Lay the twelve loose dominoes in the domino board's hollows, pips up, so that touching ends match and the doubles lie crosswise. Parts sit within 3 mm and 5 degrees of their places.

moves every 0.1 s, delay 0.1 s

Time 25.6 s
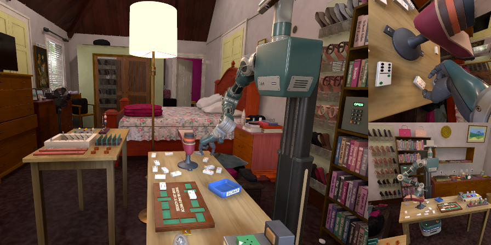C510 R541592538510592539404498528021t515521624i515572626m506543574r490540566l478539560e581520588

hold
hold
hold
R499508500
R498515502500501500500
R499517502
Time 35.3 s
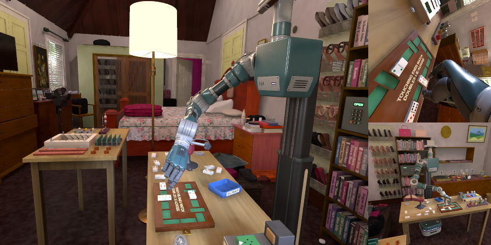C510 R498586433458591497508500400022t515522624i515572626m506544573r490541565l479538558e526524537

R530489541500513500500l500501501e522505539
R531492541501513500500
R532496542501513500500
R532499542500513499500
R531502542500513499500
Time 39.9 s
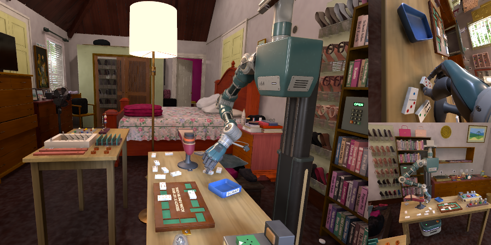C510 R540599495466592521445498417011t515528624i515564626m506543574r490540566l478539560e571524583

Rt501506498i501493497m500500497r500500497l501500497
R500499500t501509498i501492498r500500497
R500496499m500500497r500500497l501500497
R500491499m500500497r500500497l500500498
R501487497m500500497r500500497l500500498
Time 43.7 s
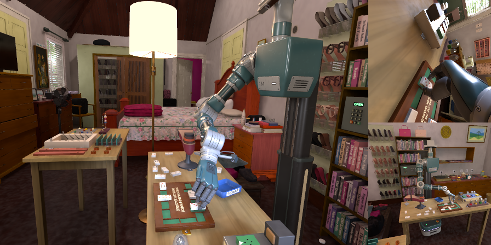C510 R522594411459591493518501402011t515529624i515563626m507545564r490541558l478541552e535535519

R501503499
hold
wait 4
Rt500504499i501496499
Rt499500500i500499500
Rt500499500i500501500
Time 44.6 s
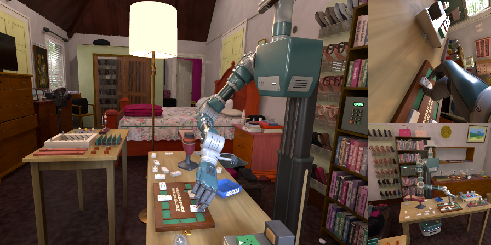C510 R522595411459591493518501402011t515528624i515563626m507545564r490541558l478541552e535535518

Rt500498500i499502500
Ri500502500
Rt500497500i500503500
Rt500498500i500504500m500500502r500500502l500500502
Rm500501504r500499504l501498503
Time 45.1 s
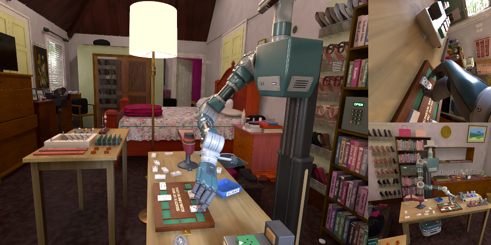C510 R522595411459591493518501402015t515526624i515566626m507545564r490541558l478541552e535535518

Rm500499507l500499503
R501498500m500498505l501498503
R501495500m500499504r500500502l501499503
R501489500500501499500m499500503r500500502l501499503
R502484501500502499500r500500502l500500502
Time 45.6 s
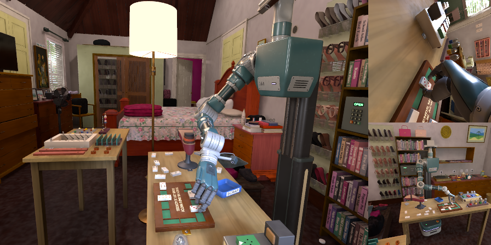C510 R522594411459591493518501402017t515524624i515569626m507543571r490540562l479539557e535535519

R503483505499504498500t500497500i500503500m500500502r500500502
R505485511498507497500r500500502l500500501
R507487517496511495500m500500501
R508488522495515494500
R510489526494516494500
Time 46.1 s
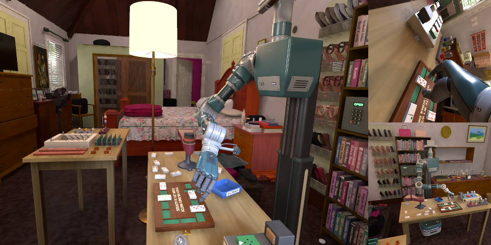C510 R523586415463593494507497400021t515522624i515572626m506543574r490540565l479539559e536536525

R511491527494517494500
R510494527493517494500
R510496527493517495500
R511497528493517495500
R511497528493517495500
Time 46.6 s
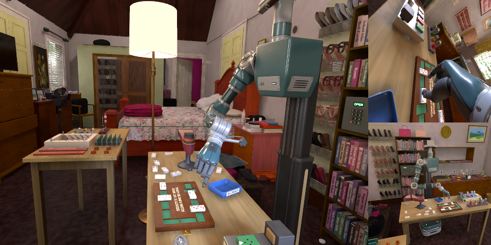C510 R528582430473596492475485404021t515522624i515572626m506543574r490540565l479539559e549542540

R511497529494517495500
R512498529494517496500
R512499529494517496500e533500526
R512501529494518496500e533498525
R512501530494518496500e535497524
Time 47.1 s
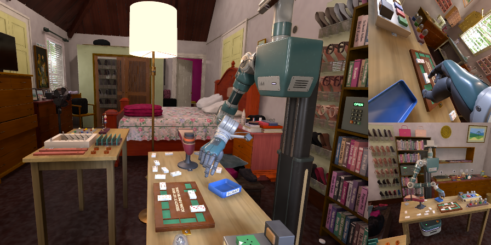C510 R534581446479597487445477420021t515522624i515572626m506543574r490540565l479539559e567544555

R513502530494517496500
R512503530494517496500
R512503530495518495500
R512504530495518495500
R512505530495518495500
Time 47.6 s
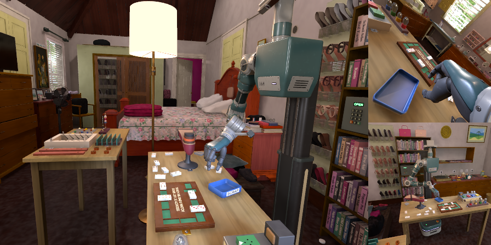C510 R540582462483597482420476445021t515522624i515572626m506543574r490540565l479539559e586541566

R512506530495517494500
R511506529495517494500e526485516
R511506529495517494500e524484515
R511506529494518494500e525483514
R511506529494517494500
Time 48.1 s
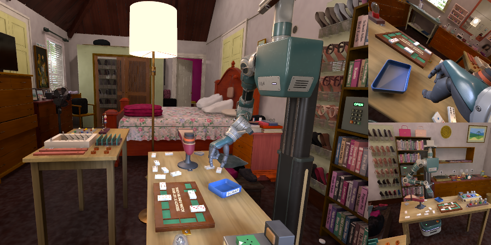C510 R546585479487596476405481476021t515522624i515572626m506543574r490540565l479539559e602534575

R512506529494517494500
R511506528494517494500
R511507527494516495500
R510508524494514496500
R509509521495512496500e513484507
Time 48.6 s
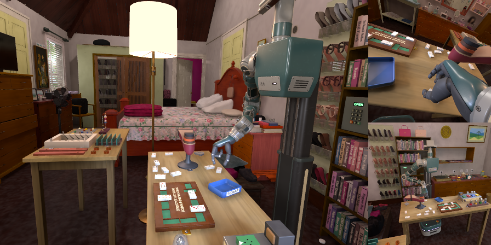C510 R552588494489594468401492508021t515522624i515572626m506543574r490540565l479539559e615524581

R506508517496510497500e509488506
R505507514497508498500e508490504
R504506509497506498500
R502504505498504499500
R501502502
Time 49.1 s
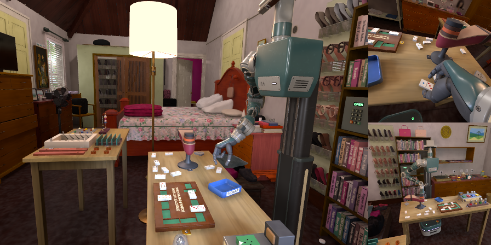C510 R555592503489592462403499526021t515522624i515572626m506543574r490540565l479539559e620518584

R500501500500501500500
hold
R500500499
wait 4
R499500499
hold
hold
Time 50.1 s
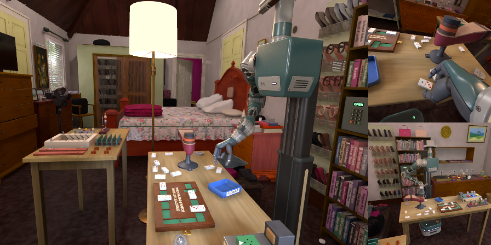C510 R555592504488592461404499528021t515522624i515572626m506543574r490540565l479539559e621517584

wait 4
R496505498
R492510497501501500500
R493513497
R497514498t500501500i500498499
R499510499
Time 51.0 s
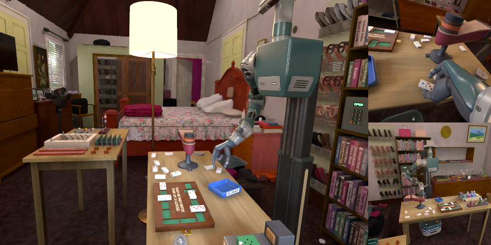C510 R553596503488592462404499529021t515522624i515572626m506543574r490540565l479539559e621520581

R500506499t500503500i500496500
Rt500505500
R500501499501500500500i500496500
Rt500504500i500495500
Rt500504500i500495500
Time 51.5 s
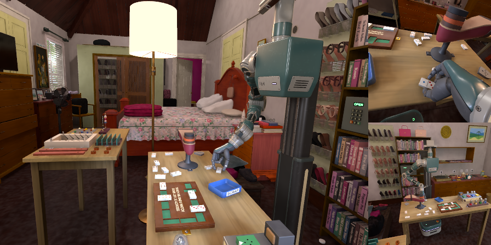C510 R553599503488592463404499529015t515526624i515568626m506543574r490540565l479539559e621522580

Rt500504500i500495500
Rt500499500i500499500
Rt500504499i500495499m500500499
Rt501507498i501492498m500500497r500500497l500500498
R500499499i501493498l501500497
R500496499t501508498i501492498m500500497
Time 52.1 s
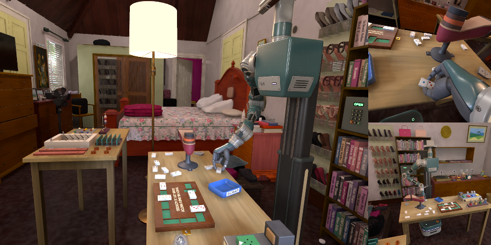C510 R553599503488592463404499529010t515529624i515564626m506543572r490540564l479539558e621522580

R500492499m500500497r500500497l501501497
R499487497m500500497
R498484494500499500500m500500497r500500497l500500498e493496507
R497484485500496500500m500500497r499501497l500500498
R495485474500492500500
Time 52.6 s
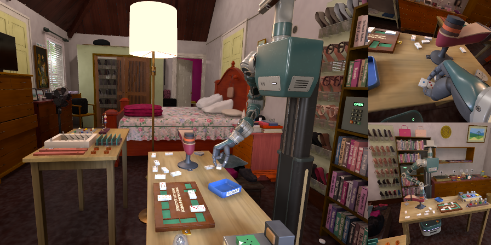C510 R553593502488592463404499527010t515529624i515563626m506544568r491540560l479539554e620521582

R492488462500489500500m500500497l500501499
R490490454500487500500
R490490450500485500500m500501498r500501499l500501499e471529481
R492490450500484500500e468528480
R493492452500484499500e469526478
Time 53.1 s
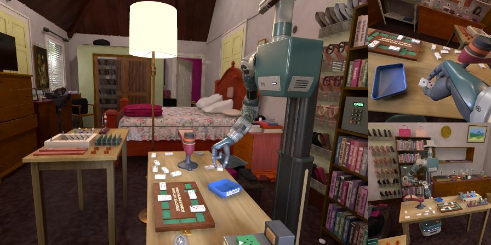C510 R549586480496592461400498505010t515529624i515563626m506544564r490541558l478541553e610532575

R494494456501485499500e471522477
R495497462500487500500e474518478
R496499467500489500500e478514481
R497500474500491499500e481511484
R498500479500493500500e485507488
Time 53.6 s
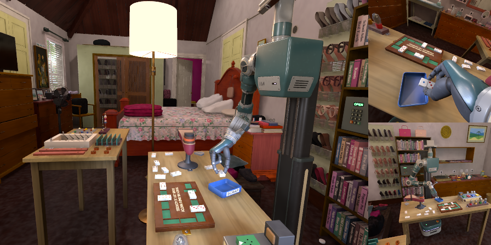C510 R546584459506593463402499481010t515529624i515563626m506545564r490542557l478541552e596544563

R499501486500496500500
R500500491500498500500
hold
R500500499
hold
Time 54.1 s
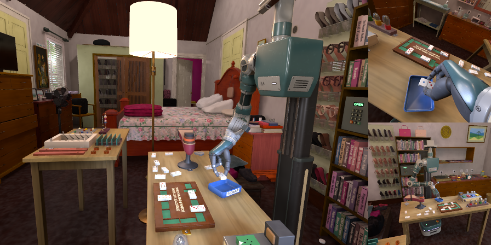C510 R546585454508593464403499475010t515529624i515563626m506545564r490542557l478541552e591546558

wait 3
R501500499
hold
hold
R501500500 B501503498
B504512492
B509524483
R501500496 B514537473
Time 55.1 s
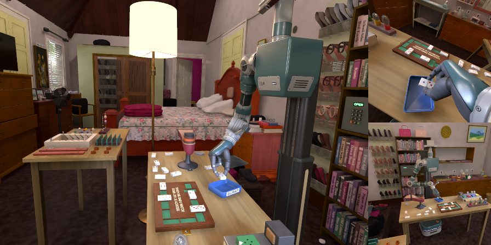C510 R546585454508593463403499476010t515529624i515563626m506545564r490542557l478541552e592546556

B519547466
B522554461
B524558458
B524559457
B523556459
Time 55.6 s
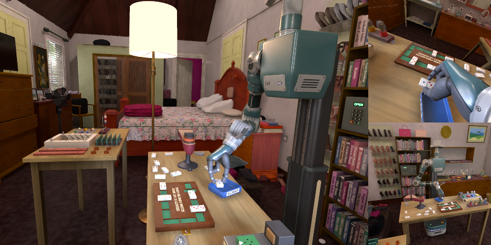C510 R539584435503593463401499488010t515529624i515563626m506545564r490542557l478541552e598547532

B520551463
Rt500507499r500501500 B517543468
B513534475
B509522484
B504509493
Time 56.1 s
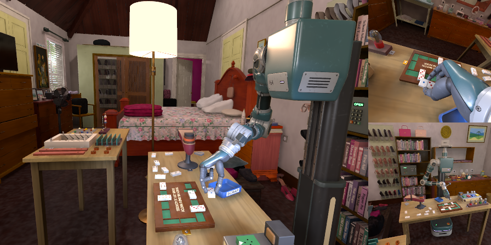C510 R530585418498593463400499502010t515528624i515563626m506545564r490542557l478541552e601546507

hold
hold
hold
hold
hold
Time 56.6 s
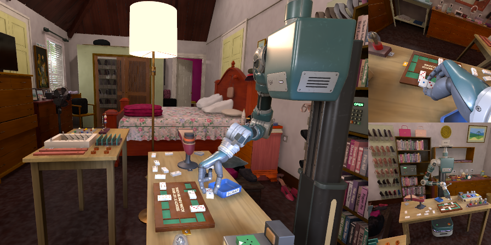C510 R529584418498593462400499503010t515528625i515563626m506545564r490543557l478541552e602546505

hold
hold
hold
R499500496500499500500
R496501491500497500500
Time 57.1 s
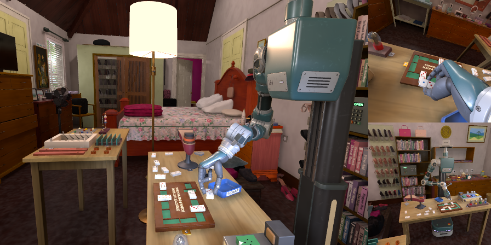C510 R529585417498593463400499503010t515528625i515563626m506545564r490543557l478541552e602546504

R492502484500495500500
R488505478500493500500
R487509475500492500500
R488512476500492500500
R490512481500494500500
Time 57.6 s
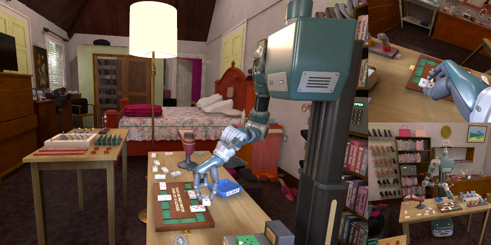C510 R525587408502593463400499493010t515528625i515563626m506545564r490543557l478541552e594549499

R492510485500495500500
R496507490500497500500
R498504494
R500502497500499500500
hold
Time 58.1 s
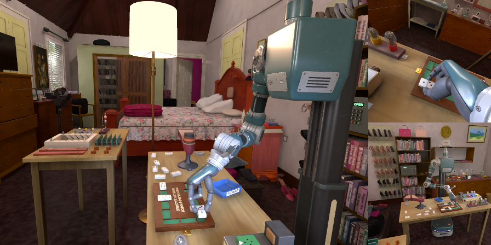C510 R521592401505593463401499485010t515528625i515563626m506545564r490543557l478541552e588551494

hold
hold
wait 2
R500501499500501498500
R500503500500501496500
R500505500
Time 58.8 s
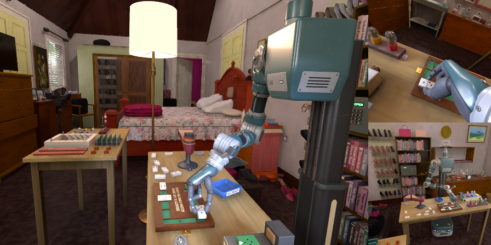C510 R521592401506593463401500485010t515528625i515563626m506545564r490543557l478541552e587551494

R500505500
R501504499
R501503499
Rt501508498i501493498
hold
